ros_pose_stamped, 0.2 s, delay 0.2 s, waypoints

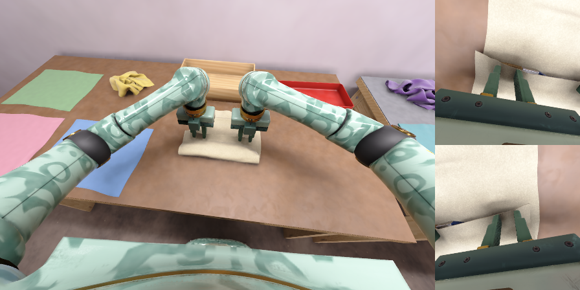R 495 -75 26, 1 -1 -100, -5 -100 1, 25. L 502 90 26, 0 1 -100, -6 -100 -1, 26. Base. Camera 168 4 481, 54 3 -84, 6 -100 0
right_pose: {position: {x: 0.4953, y: -0.0749, z: 0.0260}, orientation: {x: 1.000, y: -0.026, z: 0.004, w: 0.006}}
right_gripper: {position: 0.0247}
left_pose: {position: {x: 0.5023, y: 0.0905, z: 0.0256}, orientation: {x: -1.000, y: 0.028, z: 0.000, w: 0.004}}
left_gripper: {position: 0.0258}
base: {forward: 0.0000, left: 0.0000, turn_left: 0.000}

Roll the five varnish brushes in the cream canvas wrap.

right_pose: {position: {x: 0.4941, y: -0.0761, z: 0.0221}, orientation: {x: 1.000, y: -0.026, z: 0.003, w: 0.006}}
right_gripper: {position: 0.0249}
left_pose: {position: {x: 0.5017, y: 0.0914, z: 0.0196}, orientation: {x: -1.000, y: 0.027, z: 0.000, w: 0.004}}
left_gripper: {position: 0.0260}
base: {forward: 0.0001, left: -0.0002, turn_left: 0.000}
